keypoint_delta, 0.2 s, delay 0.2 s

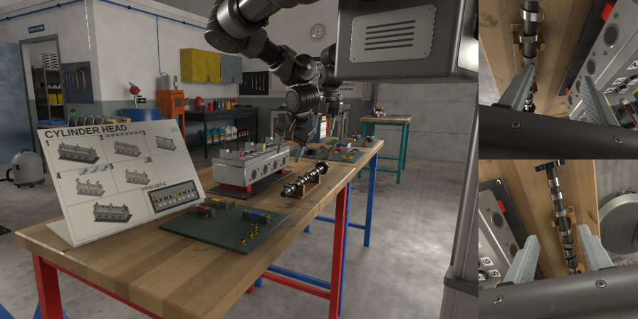R 323 150 1209, -9 99 5, 85 10 -52, 50. L 161 195 999, -8 86 50, -79 -36 49, 58. Base. Camera 343, 0 21 98, 100 0 0

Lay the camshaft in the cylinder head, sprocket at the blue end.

R489601509499500500499501500 L521572508500499499500499500
